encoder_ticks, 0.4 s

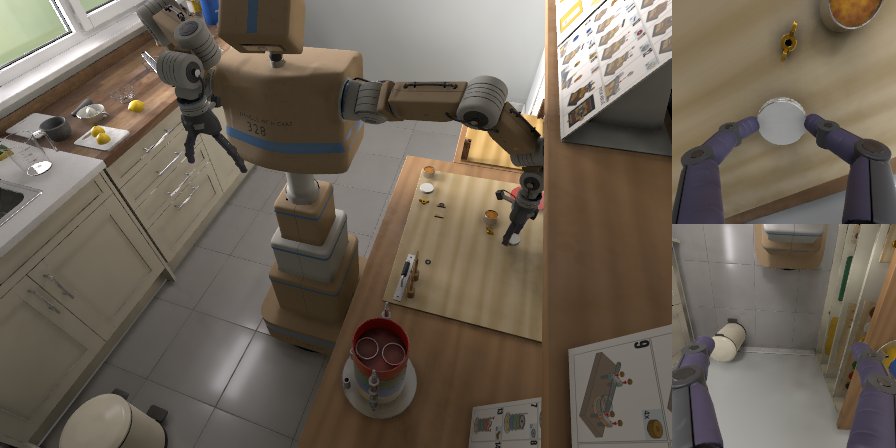R joints 153 -13 -123 72 -64 72 84, 345 -29 392, 0 0 -100, 0 100 0, 126, tips 0 -74 146, 0 74 147. L joints 140 62 109 79 27 30 88, 83 730 54, 0 0 -100, -89 45 0, 41, tips 0 27 145, 0 -30 146. Torso joints 577. Base. Camera 931 524 957, -62 -27 -74, -32 94 -7
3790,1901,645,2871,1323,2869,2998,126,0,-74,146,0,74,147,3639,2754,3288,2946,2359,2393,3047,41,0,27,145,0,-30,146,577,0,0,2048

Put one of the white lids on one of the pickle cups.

3789,1899,644,2869,1323,2870,2998,126,0,-74,146,0,74,147,3747,2731,3049,3063,2473,2343,3048,26,0,1,135,0,9,129,577,0,0,2048
